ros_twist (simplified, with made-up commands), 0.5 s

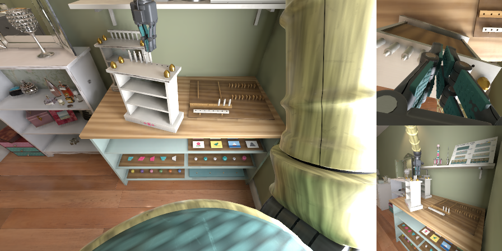R 819 -174 379, 0 0 -100, -67 -74 0, 5. Base. Camera 123 -34 614, 63 -29 -73, -42 -91 0

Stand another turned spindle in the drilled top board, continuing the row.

twist: {linear: {x: 0.001, y: 0.000, z: -0.026}, angular: {x: 0.00, y: 0.00, z: 0.00}}
gripper: {position: 0.000}
cmd_vel: {linear: {x: 0.000, y: 0.000}, angular: {z: 0.000}}
